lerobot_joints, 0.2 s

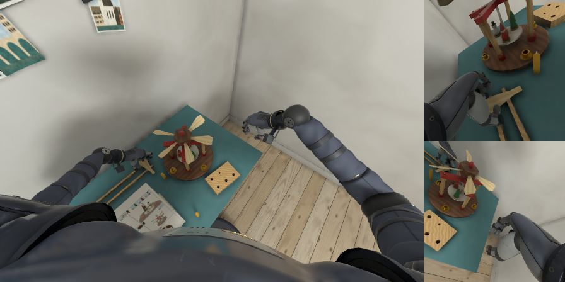R joints 36 35 -47 104 52 -65 -8, 520 -100 263, 5 -3 -100, 58 81 1, 30, tips 15 25 124, 24 69 125, 7 70 126, -9 40 65, -21 39 60. L joints -1 46 -16 65 97 -45 -67, 403 419 31, -9 -13 -99, -83 55 0, 25, tips 16 -19 107, 16 -75 107, 6 -43 74, -10 -41 66, -21 -39 59. Torso joints 880. Base. Camera 118 11 817, 52 8 -85, 15 -99 0
{"right_j1.pos": 35.8, "right_j2.pos": 35.3, "right_j3.pos": -46.9, "right_j4.pos": 104.1, "right_j5.pos": 51.7, "right_j6.pos": -64.9, "right_j7.pos": -8.2, "right_grip.pos": 31, "right_thumb_x.pos": 14.6, "right_thumb_y.pos": 24.5, "right_thumb_z.pos": 124.5, "right_index_x.pos": 23.5, "right_index_y.pos": 68.8, "right_index_z.pos": 125.2, "right_middle_x.pos": 6.7, "right_middle_y.pos": 69.7, "right_middle_z.pos": 125.7, "right_ring_x.pos": -9.5, "right_ring_y.pos": 40.5, "right_ring_z.pos": 65.5, "right_little_x.pos": -20.9, "right_little_y.pos": 39.3, "right_little_z.pos": 59.6, "left_j1.pos": -1.4, "left_j2.pos": 45.9, "left_j3.pos": -15.9, "left_j4.pos": 64.7, "left_j5.pos": 96.5, "left_j6.pos": -45.2, "left_j7.pos": -67.4, "left_grip.pos": 26, "left_thumb_x.pos": 16.0, "left_thumb_y.pos": -19.4, "left_thumb_z.pos": 107.0, "left_index_x.pos": 16.3, "left_index_y.pos": -74.9, "left_index_z.pos": 107.5, "left_middle_x.pos": 6.3, "left_middle_y.pos": -43.1, "left_middle_z.pos": 74.2, "left_ring_x.pos": -10.0, "left_ring_y.pos": -40.6, "left_ring_z.pos": 65.6, "left_little_x.pos": -21.2, "left_little_y.pos": -39.0, "left_little_z.pos": 59.4, "t1.pos": 880.1, "forward.pos": 0.0, "left.pos": 0.0, "turn_left.pos": 0.0}

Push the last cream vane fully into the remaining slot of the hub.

{"right_j1.pos": 35.8, "right_j2.pos": 35.3, "right_j3.pos": -46.9, "right_j4.pos": 104.1, "right_j5.pos": 51.7, "right_j6.pos": -64.9, "right_j7.pos": -8.2, "right_grip.pos": 31, "right_thumb_x.pos": 14.8, "right_thumb_y.pos": 24.4, "right_thumb_z.pos": 124.5, "right_index_x.pos": 23.5, "right_index_y.pos": 68.9, "right_index_z.pos": 125.2, "right_middle_x.pos": 6.6, "right_middle_y.pos": 70.0, "right_middle_z.pos": 125.6, "right_ring_x.pos": -9.5, "right_ring_y.pos": 40.4, "right_ring_z.pos": 65.5, "right_little_x.pos": -20.7, "right_little_y.pos": 39.3, "right_little_z.pos": 59.7, "left_j1.pos": -0.4, "left_j2.pos": 43.8, "left_j3.pos": -16.0, "left_j4.pos": 61.3, "left_j5.pos": 96.6, "left_j6.pos": -45.2, "left_j7.pos": -70.3, "left_grip.pos": 26, "left_thumb_x.pos": 16.0, "left_thumb_y.pos": -19.5, "left_thumb_z.pos": 106.9, "left_index_x.pos": 16.3, "left_index_y.pos": -75.1, "left_index_z.pos": 108.3, "left_middle_x.pos": 6.4, "left_middle_y.pos": -43.2, "left_middle_z.pos": 73.5, "left_ring_x.pos": -10.0, "left_ring_y.pos": -40.5, "left_ring_z.pos": 65.5, "left_little_x.pos": -20.9, "left_little_y.pos": -39.1, "left_little_z.pos": 59.5, "t1.pos": 880.1, "forward.pos": 0.0, "left.pos": 0.1, "turn_left.pos": 0.0}
